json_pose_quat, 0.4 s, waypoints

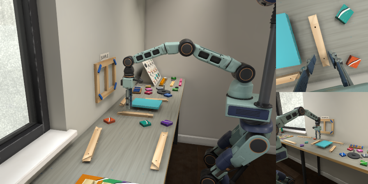R 683 162 871, -1 1 -100, -17 99 1, 52. Base. Camera 136 1429 1362, 34 -90 -28, -93 -36 1
{"arm": {"position": [0.683, 0.162, 0.871], "rotation": [0.003, 0.085, -0.996, -0.006], "gripper": 0.052}, "base": [0.000, 0.000, 0.000]}

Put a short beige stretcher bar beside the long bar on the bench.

{"arm": {"position": [0.684, 0.165, 0.826]}}
